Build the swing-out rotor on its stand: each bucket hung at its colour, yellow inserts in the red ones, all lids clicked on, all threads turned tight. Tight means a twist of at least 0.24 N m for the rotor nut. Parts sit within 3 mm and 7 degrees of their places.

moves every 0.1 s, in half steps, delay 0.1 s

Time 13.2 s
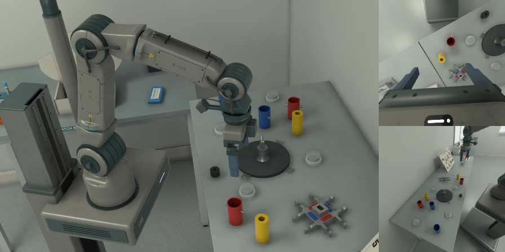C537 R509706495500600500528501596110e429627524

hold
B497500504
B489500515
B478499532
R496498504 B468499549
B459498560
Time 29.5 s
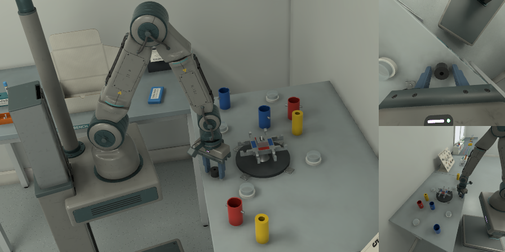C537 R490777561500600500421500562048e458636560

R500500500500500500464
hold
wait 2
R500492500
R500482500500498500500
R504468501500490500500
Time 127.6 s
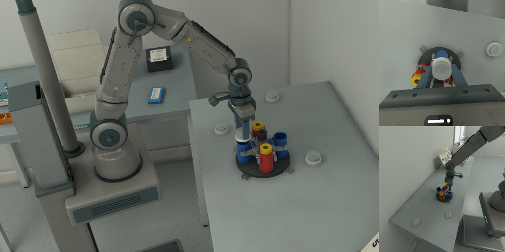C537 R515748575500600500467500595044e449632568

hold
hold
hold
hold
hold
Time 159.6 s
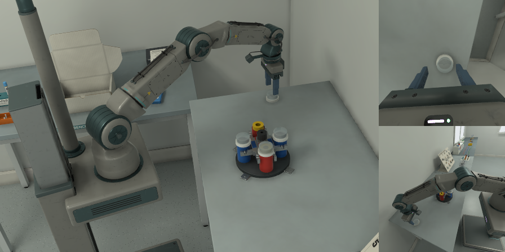C537 R551766665500600499476501597066e482683615

hold
hold
hold
hold
hold
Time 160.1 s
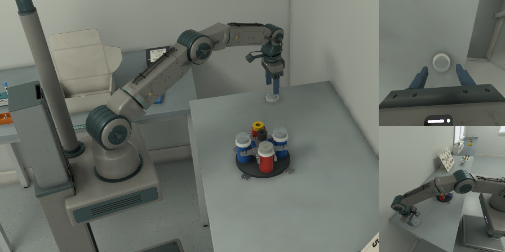C537 R551767667500600500476500597066e483686616

hold
hold
R499518499
R499534499
R500540500
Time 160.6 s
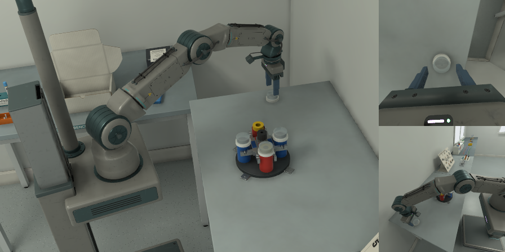C537 R551769667500600500476500597066e483687616

R500532500
R500520500
R500510500
hold
hold
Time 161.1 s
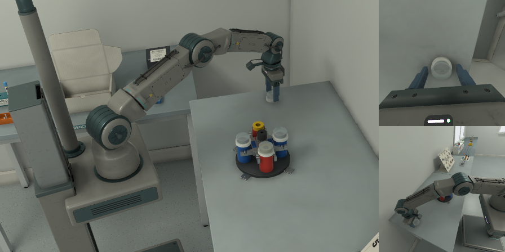C537 R551775667500600500476500597066e484690617

R500500497500500500460
R500500497500500500460
R500500500500500500460
R500500500500500500490
R500500500500498500490
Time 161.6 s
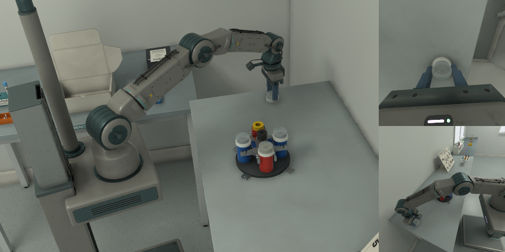C537 R551775667500600500476500597044e484690617

R500500500500500500490
R500500500500500500500
hold
hold
hold
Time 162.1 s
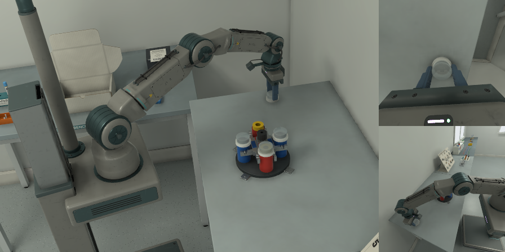C537 R551775667500600500475500597044e484690617

hold
hold
hold
R500486500
R499468496
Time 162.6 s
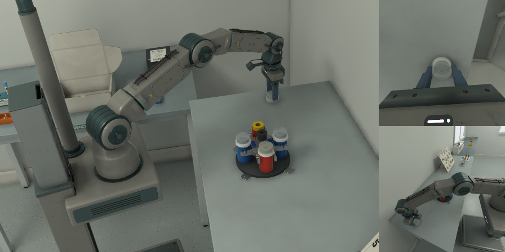C537 R551775667500600500475500597044e484690617

R494438483
R490418465
R483410441
R478416421
R474428405
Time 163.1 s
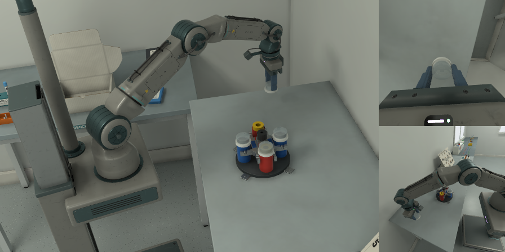C537 R549757658500600500475500597044e480675612

R469440398
R467450392
R467456390
R468464385
R467470384
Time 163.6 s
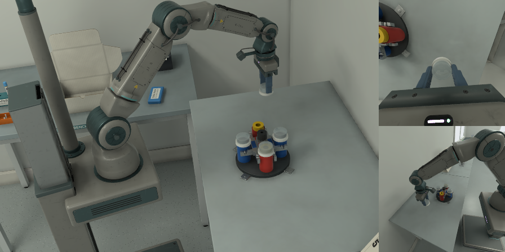C537 R541743630500600500475500597044e470652595

R467476384
R465482385
R468492391
R471498402
R479504428
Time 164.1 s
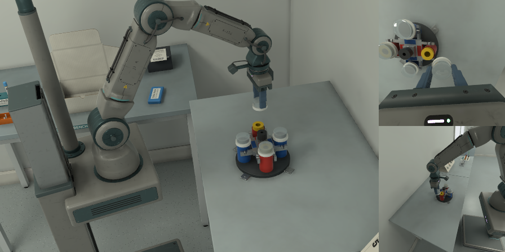C537 R532739600500600500475500597044e459639580

R489504455
R494504480
hold
R500500500
hold
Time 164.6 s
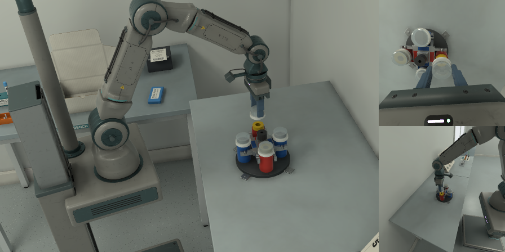C537 R529740592500600500475500597044e456636575

hold
hold
R500502500
R500506497
R499510496499498501500
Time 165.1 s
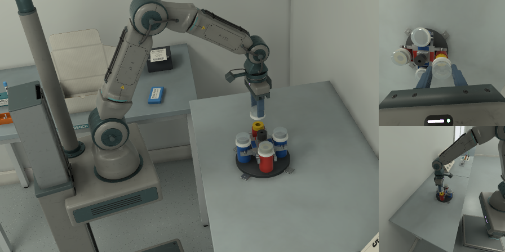C537 R530740592500600500475500597044e456636575

R499510499
R500510500500500500500
R500512500
R500512500
R500512500
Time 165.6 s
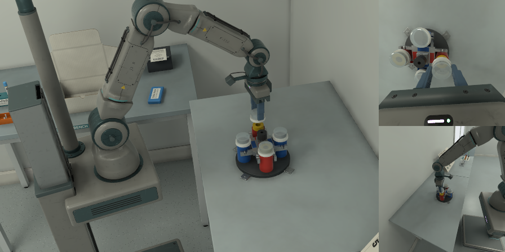C537 R529743592499600500475500597044e457637576

R500510500
R500510500
R500510500
R500512500
R500510500
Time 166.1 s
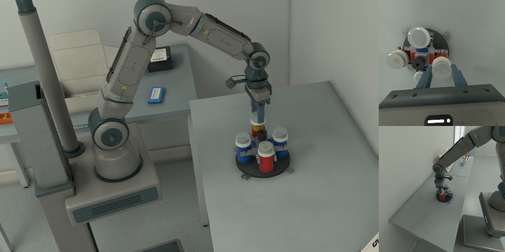C537 R530746592499600500475500597044e459638576

R500510500
R500510500
R500512500
R500512500
R500510500
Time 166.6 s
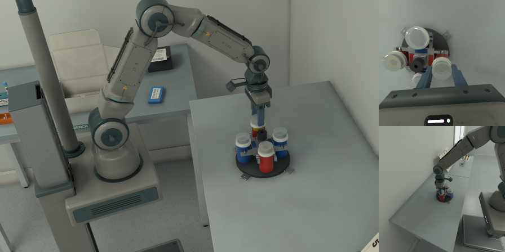C537 R530749592499600500475500597044e460639576

R500510500
R499510499
R500510500
R500510500
R500512500
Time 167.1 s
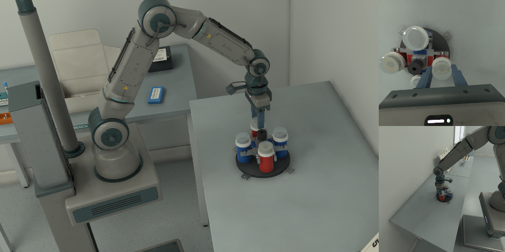C537 R529751592499600500475500597044e461640577

R500512500
R500512500
R500512500
R500508500
R500500500
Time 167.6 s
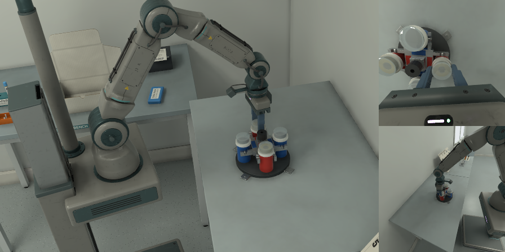C537 R530754592500600500475500597044e463641577

hold
hold
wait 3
R499508499
R500514500
R499520501
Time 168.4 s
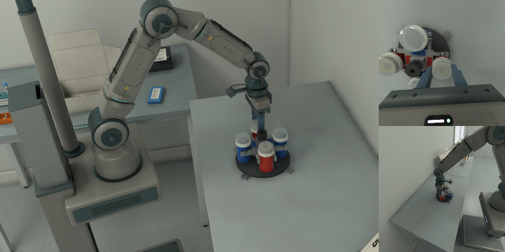C537 R530754592500600500475500597044e463641577

R499524501
hold
R497524500
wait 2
R497512500
R497504500499500501511
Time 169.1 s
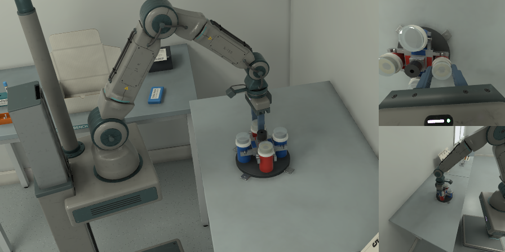C537 R530754592500600500475500597044e463641577

R497502500
R500498500
hold
hold
hold
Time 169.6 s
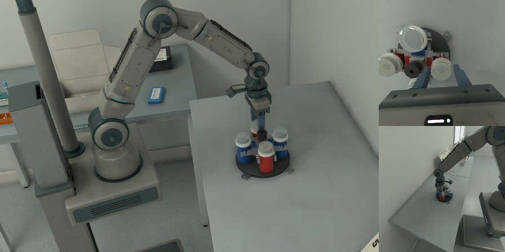C537 R529754592500600499475501597055e463641578

R500484500
R499464499
R493432493500504500500
R482406484500506500524
R463396466503510500500
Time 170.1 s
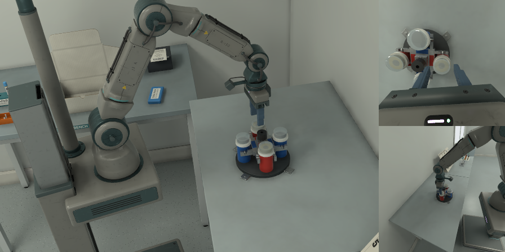C537 R528744591500600499476501597055e459638576

R445404447503514500540
R432426437500514500531
R431448436499510501500
R444474449499506501500
R463492466500504500500
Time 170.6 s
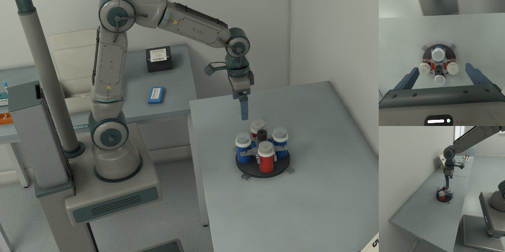C537 R513724577500600500486500599110e437628568

R483500483
hold
hold
hold
hold
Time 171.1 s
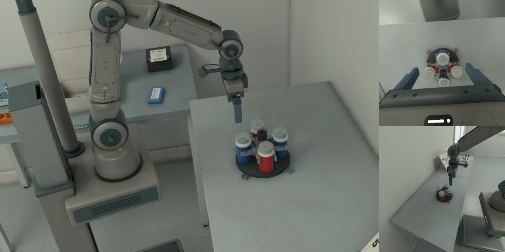C537 R510724574500600500487500599110e431627566

hold
hold
hold
hold
hold
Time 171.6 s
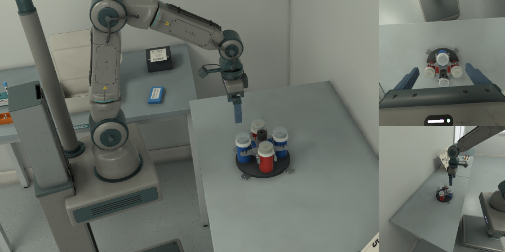C537 R510724574500600500487500599110e432627566

hold
hold
hold
hold
hold
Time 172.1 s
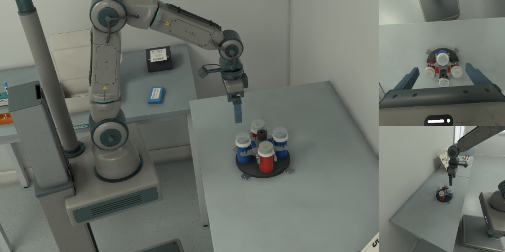C537 R510724574500600500487500599110e432627566

done
